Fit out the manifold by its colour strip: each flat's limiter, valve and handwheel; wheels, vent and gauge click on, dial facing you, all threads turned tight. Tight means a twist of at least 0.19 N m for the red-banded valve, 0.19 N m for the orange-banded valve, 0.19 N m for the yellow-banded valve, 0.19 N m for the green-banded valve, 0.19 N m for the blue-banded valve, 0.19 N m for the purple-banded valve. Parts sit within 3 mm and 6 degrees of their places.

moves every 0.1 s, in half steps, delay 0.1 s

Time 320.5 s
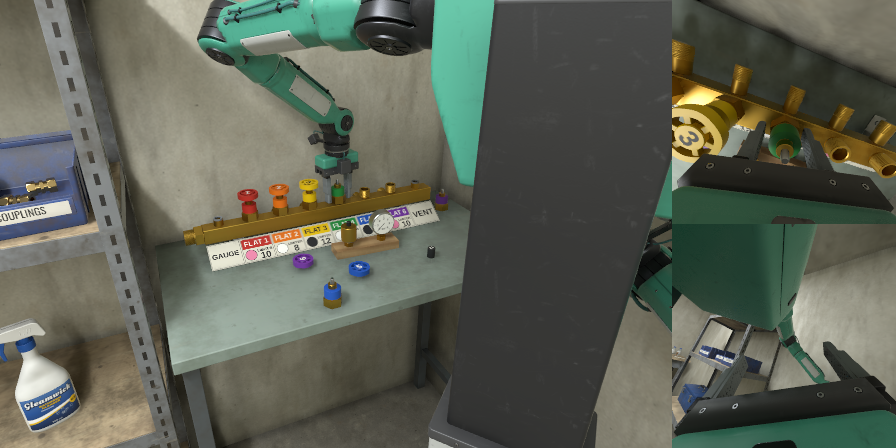C526 R577565418425440527558460571110e600582313 L497627546500600499578500562052e446514492

L500496497500400500500
L500496497500398500500e503494506
L500498497500398500500
L501496499500398500500
L501498496500400500500
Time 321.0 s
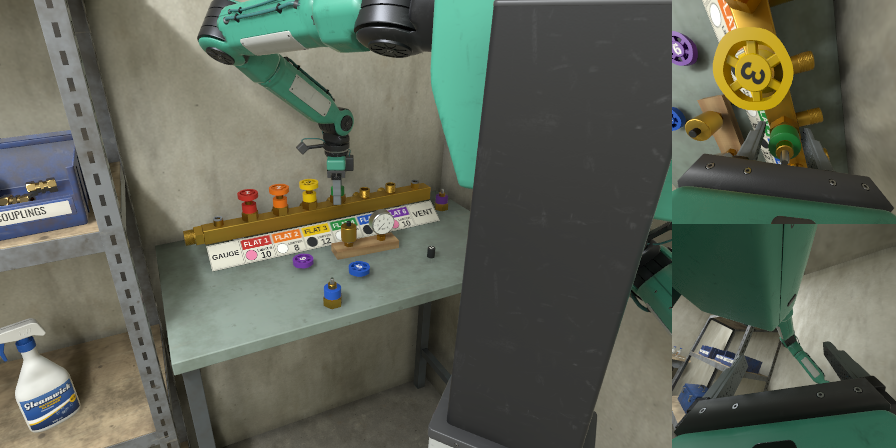C526 R577565418425440527558460571110e600583313 L497627546500600499494501600052e446514493

L501498499500398500500
L501498499500398500500
L500496497500400500500
L500496497500398500500
L500498497500398500500
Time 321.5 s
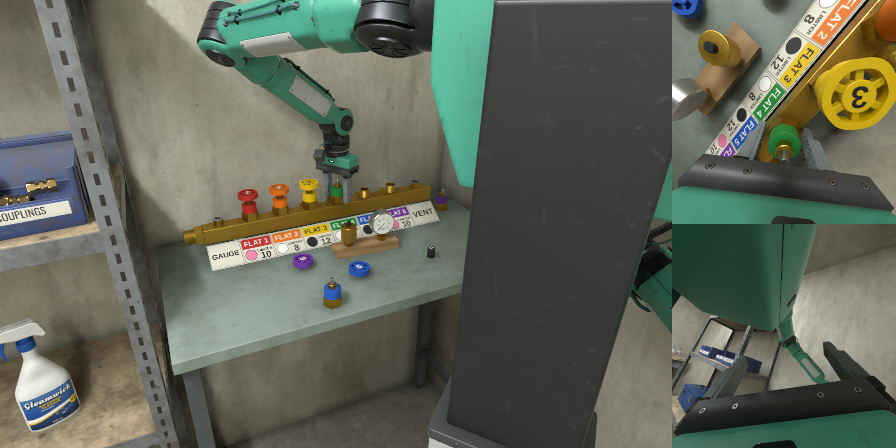C526 R577565418425440527558460571110e600583313 L497627546500600499416501554052e446515492

L501498496500398500500
L503496497500398500500e501498501
L500498497500398500500
L501498499500400500500
L500498497500428500500
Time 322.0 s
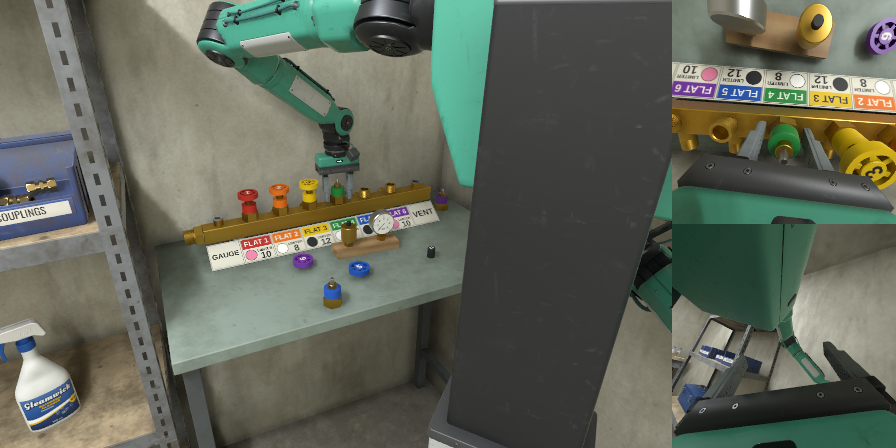C526 R577565418425440527558460571110e600583313 L497627546500600499407500463052e446515492

L500498497500468500500
hold
hold
L501496499501502501476
hold
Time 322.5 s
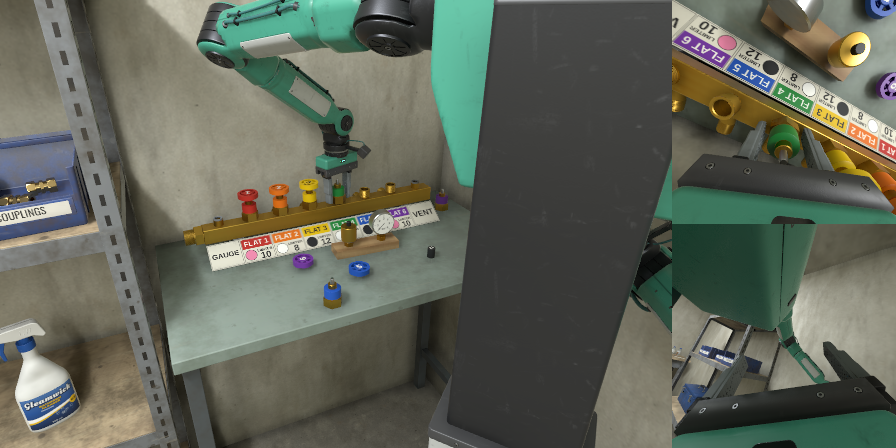C526 R577565418425440527558460571110e600583313 L497627546500600499425500434052e446516492

L501496496500500500500
hold
L501498496500502500500
L501498496500532500500
L501498496500574500500
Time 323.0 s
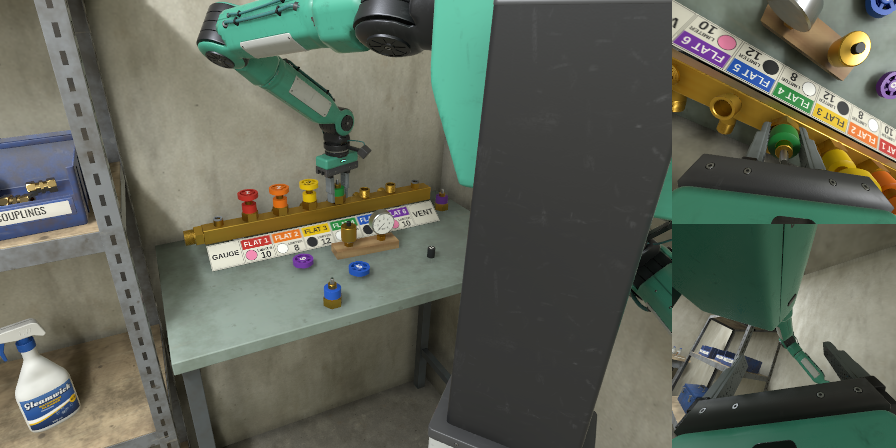C526 R577565418425440527558460571110e600583313 L497627546500600499424500435038e446516492

L501498496500598500500e503492506
L501498496500604500500
L501498496500604500500
L501498496500606500500
L501498496500606500500
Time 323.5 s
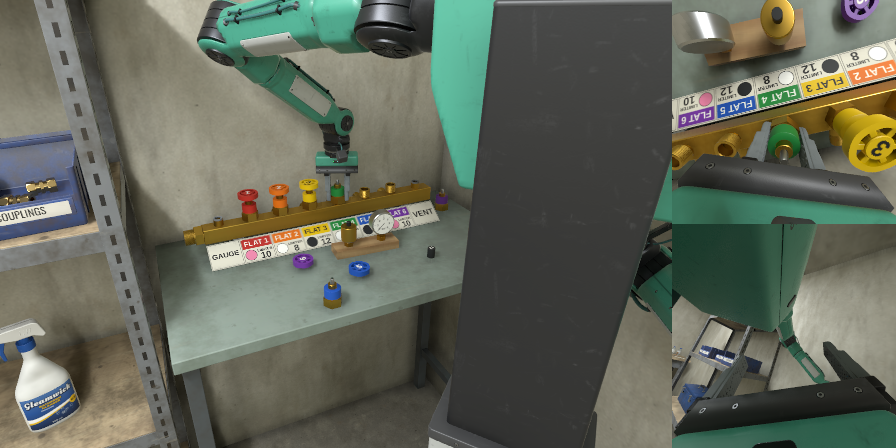C526 R577565418425440527558460571110e600583313 L497627546500600500401500513038e446515492

L501498496500606500500
L501498496500604500500
L501498496500604500500
L501498496500606500500
L501498496500606500500e503498503
